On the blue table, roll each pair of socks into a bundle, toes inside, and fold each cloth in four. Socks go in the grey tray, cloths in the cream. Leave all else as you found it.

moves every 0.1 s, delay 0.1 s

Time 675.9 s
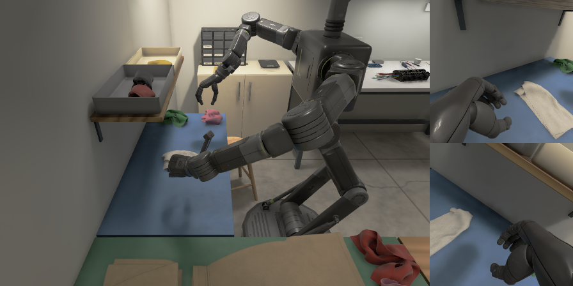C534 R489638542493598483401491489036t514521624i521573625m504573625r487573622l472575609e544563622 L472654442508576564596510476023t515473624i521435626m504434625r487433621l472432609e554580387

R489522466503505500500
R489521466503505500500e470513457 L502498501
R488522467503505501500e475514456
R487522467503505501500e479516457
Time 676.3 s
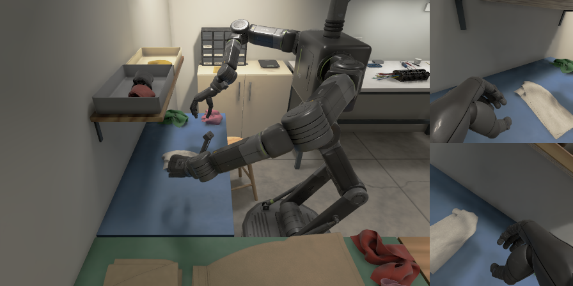C534 R483648527493599488400492495036t514521624i521573625m504573625r487573622l472575609e530569605 L472654441508576564596511476023t515473624i521435626m504434625r487433621l472432609e554580387

R488522467503504500500e482517454
R488522467504504500500
R488521468504505500500
R487522472502504499500
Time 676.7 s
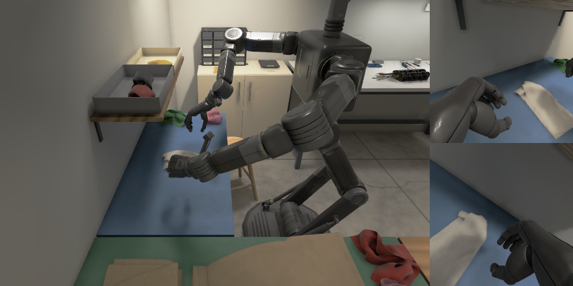C534 R477658512492599493400492502036t514521624i521573625m504573625r487573622l472575609e522576585 L472654441508576564596511476023t515473624i521435626m504434625r487433621l472432609e554580387

R485523476502503498500
R484523478502503498500
R485523477502504498500e502520461
R485523477501503499500e504523460
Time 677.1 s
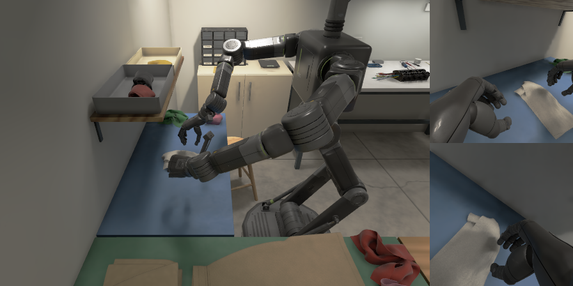C534 R471668501495600498400495507036t514521624i521573625m504573625r487573622l472575609e521586568 L472654441508576564596511476023t515473624i521435626m504434625r487433621l472432609e554580387

R486523478501503499500e509530465
R492522488501502499500e510532477
R498519497e509526490
R500511502e506518498
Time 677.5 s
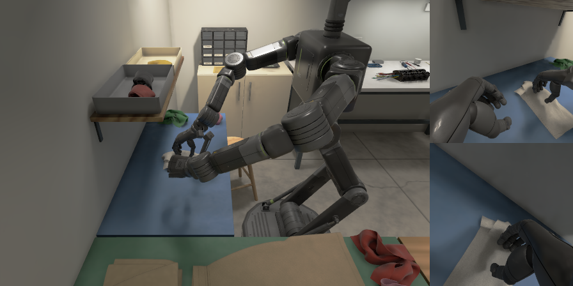C534 R465679492498600500401498511036t514521624i521573625m504573625r487573622l472575609e524597554 L472654441508576564596511476023t515473624i521435626m504434625r487433621l472432609e554580387

R501506502e504512499
R501503502e503508499
R501502501e503507499
R501502501t501499500
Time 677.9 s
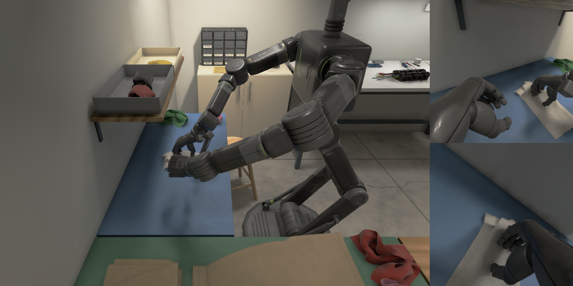C534 R465682492498600500401498511037t514521624i521573625m504573625r487573622l472575609e526603554 L472654441508576564596511476023t515473624i521435626m504434625r487433621l472432609e554580387

Rt501501500i500498500m500498500r500498500l500498500
Rt501505500m500499500r500494500l500494500
R503502501t502510498i500495499m500497499e502507500
R504502501t502515497i500494499m500497499e503509502
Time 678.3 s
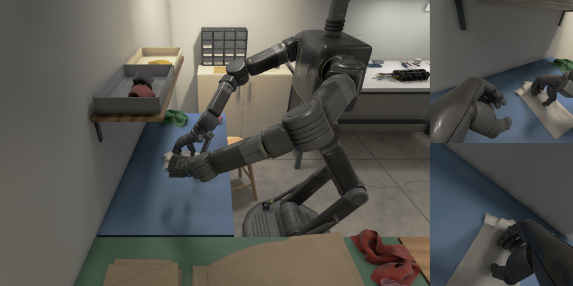C534 R465683492498600500401498511035t514521624i521571625m504572625r487571622l472573609e526604554 L472654441508576564596511476023t515473624i521435626m504434625r487433621l472432609e554580387

R504502502i500494499m500496499r500498500l500498500e503508502
R503501502t501508499r500498500l500498500e503507501
R504501501t500504500i500496500m500497500r500497500l500497500e503507501
R504500501t500504500i500496500m500497500r500497500l500497500e503506501
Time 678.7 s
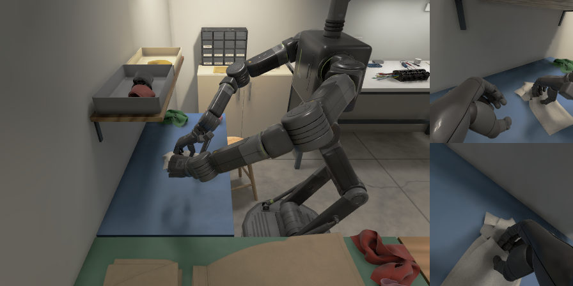C534 R466683492497600500401497511016t516535621i521566624m504568624r487567621l472569609e527607555 L472654441508576564596511476023t515473624i521435626m504434625r487433621l472432609e554580387

R505500501i500496499m500497500r500497500l500497500e503506501
R505501501t500504499i500496499m500496500r500497500l500497500e503507501
R504501501i500496499r500497500l500497500e503506500
R504500501t500503499m500497500r500497500e502504500
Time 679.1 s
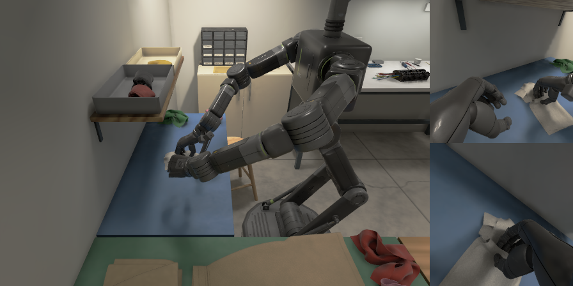C534 R467683492497600500401497511009t516539621i521562624m504565624r487563621l472565609e528609556 L472654441508576564596511476023t515473624i521435626m504434625r487433621l472432609e554580387

R504500501i500497500l500498500
R504500501t500503500r500498500
R504500501i500498500m500499500l500498500
R504500501t500503500i500497500m500498500r500498500
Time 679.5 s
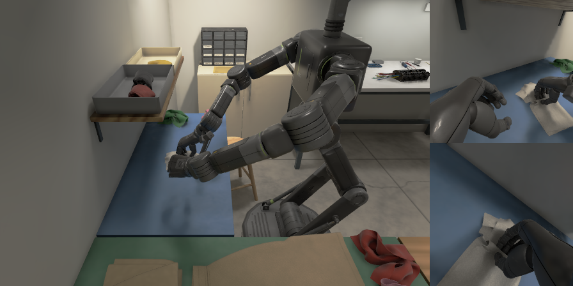C534 R468683492497600500401497511004t516541621i521559624m504562624r487560621l472562609e528610557 L472654441508576564596511476023t515473624i521435626m504434625r487433621l472432609e554580387

R504500501m500497500r500498500l500498500
R504500501t500503499i500496499r500498500l501498500
R504501501t500504499i499496499m500497500r500497500l501497500
Ri499495499
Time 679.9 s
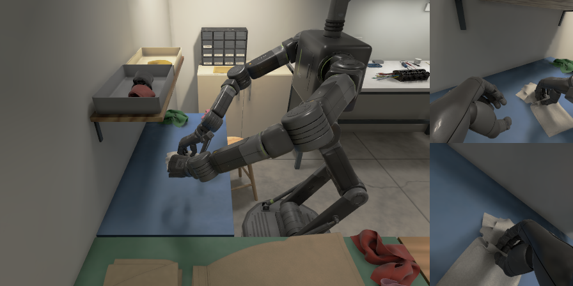C534 R469683492497600500401497511002t516542621i521559624m504560624r487558622l472560609e528610557 L472654441508576564596511476023t515473624i521435626m504434625r487433621l472432609e554580387

hold
Rt500505499l500499500
Rm500497499r500499500
Rt500506498i500495498r500498500l500499500
Ri500494498l500499500
Rl500499500
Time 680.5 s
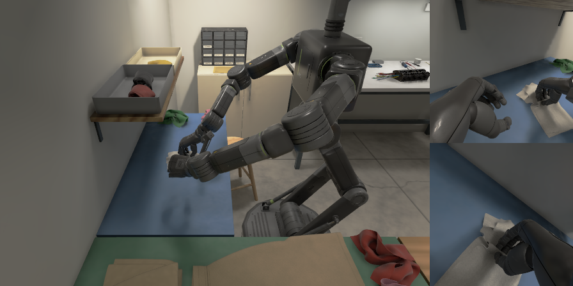C534 R469683492497600500401497511001t516543622i521558625m504559624r487555622l473557609e528610558 L472654441508576564596511476023t515473624i521435626m504434625r487433621l472432609e554580387

hold
R502500502
R502493502
R502485501500500501500
R501479501
R501479501500500501500
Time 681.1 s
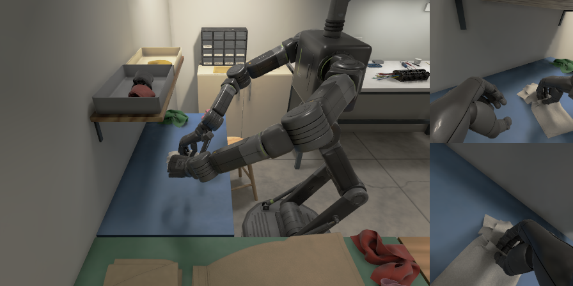C534 R469681492497600500401497511001t516543622i521558625m504558624r487555622l473556609e528609559 L472654441508576564596510476023t515473624i521435626m504434625r487433621l472432609e554580387

R501479501500500501500
R501481501
R501488501
hold
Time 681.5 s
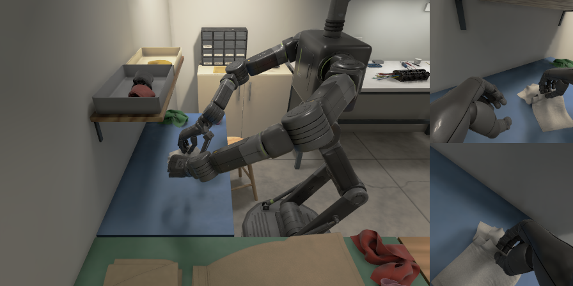C534 R469672492496600500401496511001t516543622i521558625m504558624r487555622l473556609e526606561 L472654441508576564596511476023t515473624i521435626m504434625r487433621l472432609e554580387

hold
R501498501500500501500
hold
hold
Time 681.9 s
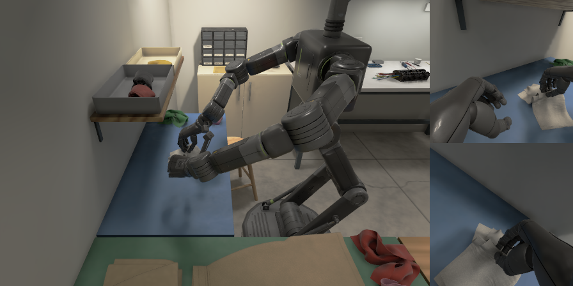C534 R469671492495600500401495511001t516543622i521558625m504558624r487555622l473556609e526605562 L472654441508576564596511476023t515473624i521435626m504434625r487433621l472432609e554580387

hold
hold
hold
R501499502
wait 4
R503486502e496491503
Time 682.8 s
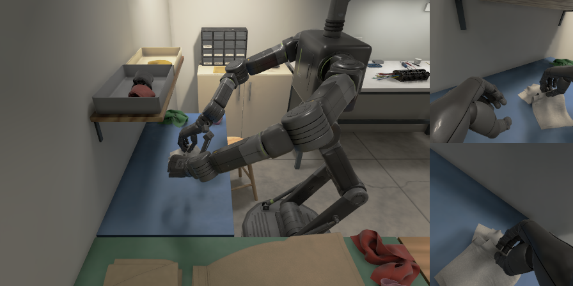C534 R469671492495600500401495511001t516543622i521558625m504558624r487555622l473556609e526605562 L472654441508576564596511476023t515473624i521435626m504434625r487433621l472432609e554580387

R505474503500499501500e494485508
R505468505
R506469504500499501500
R505468504
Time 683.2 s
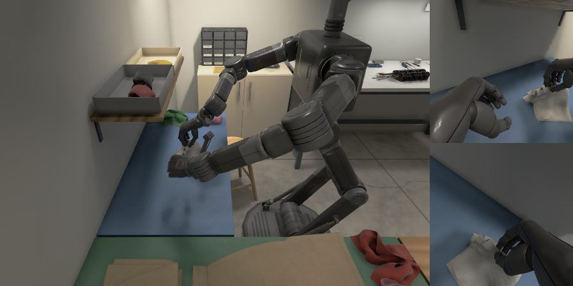C534 R471662493494600500401494510001t516543622i521558625m504558624r487555622l473556609e524601565 L472654441508576564596511476023t515473624i521435626m504434625r487433621l472432609e554580387

R506468505500499501500
R509466511500498501500e496483516
R512464518501498501500e497481522
R513462522500498501500e498480524
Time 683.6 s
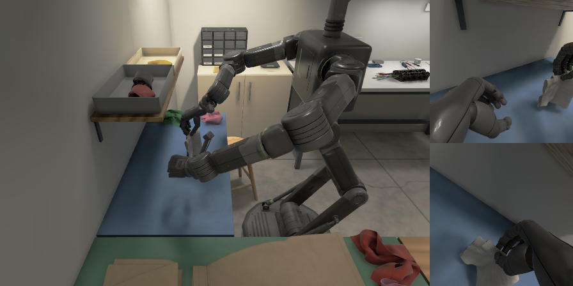C534 R473649495492600500401492508001t516543622i521558625m504558624r487554622l473556609e523595571 L472654441508576564596511476023t515473624i521435626m504434625r487433621l472432609e554580387

R514462522500497500500e500480525
R514462521500497500500e501481524
R513462520500497500500e502480522
R514462521500497500500
